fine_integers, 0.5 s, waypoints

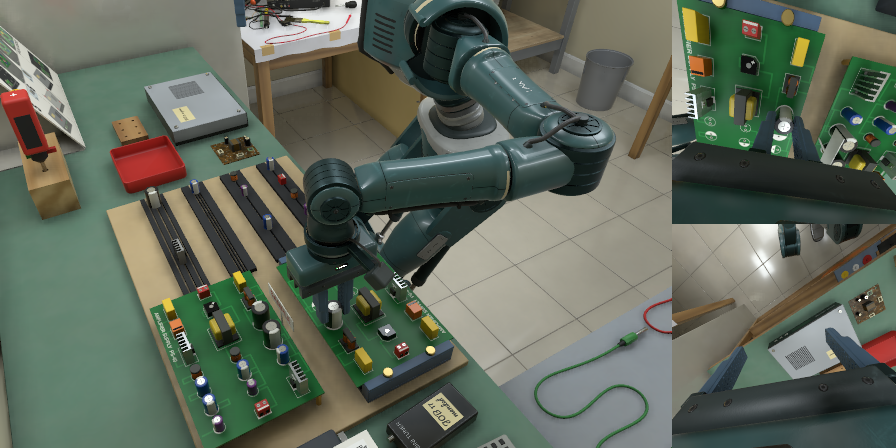R 401 -229 218, 0 0 -100, 0 100 0, 110. L 301 555 72, -1 0 -100, 94 34 -1, 24. Base. Camera 371 1035 656, -12 -74 -66, -99 15 0
40081,-22884,21811,-2,-31415,-5,11000,30083,55487,7197,-17970,-25672,45,2362,0,0,0

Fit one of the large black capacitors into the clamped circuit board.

40074,-22878,21849,-2,-31415,-6,11000,30074,55486,7217,-17931,-25811,-6,3362,-31,30,4
